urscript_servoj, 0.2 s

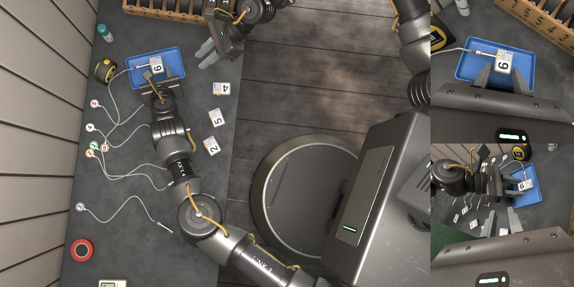R joints 94 53 -113 111 -21 -5 -69, 582 -196 140, 44 62 -65, 60 -74 -31, 25. L joints 77 -7 -109 46 -23 1 -87, 699 -139 23, 41 -57 -71, -81 -59 0, 45. Torso joints 766. Base. Camera 435 89 1372, 3 -7 -100, -93 -37 0
servoj([1.6351, 0.9273, -1.9711, 1.9347, -0.3601, -0.0790, -1.2013]) # right
rq_move(197) # right
servoj([1.3469, -0.1239, -1.9088, 0.8083, -0.4066, 0.0088, -1.5111]) # left
rq_move(150) # left
set_torso([0.766])
set_base([0.000, 0.000, 0.0000])

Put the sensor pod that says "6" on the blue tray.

servoj([1.6362, 0.9269, -1.9709, 1.9375, -0.3612, -0.0819, -1.1999]) # right
servoj([1.4209, -0.0573, -1.8719, 0.9684, -0.4612, -0.0504, -1.4628]) # left
set_base([0.000, 0.000, 0.0004])
